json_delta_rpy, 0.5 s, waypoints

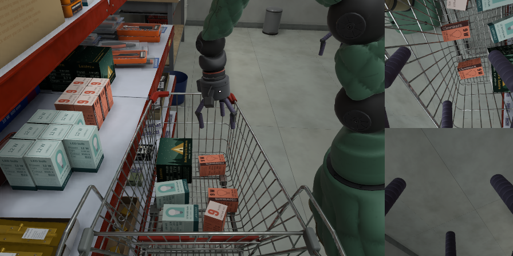R 493 55 1091, 0 0 -100, 0 100 0, 102. L 234 461 964, -15 -17 -97, -29 95 -12, 96. Camera -471 515 1474, 80 3 -60, 6 -100 2

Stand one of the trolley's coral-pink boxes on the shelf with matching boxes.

{"right": {"position": {"x": -0.3, "y": -0.2, "z": 0.1}}, "left": {"position": {"x": -92.6, "y": 11.0, "z": -199.8}, "rotation": {"roll": -7.9, "pitch": 7.8, "yaw": 21.1}}}
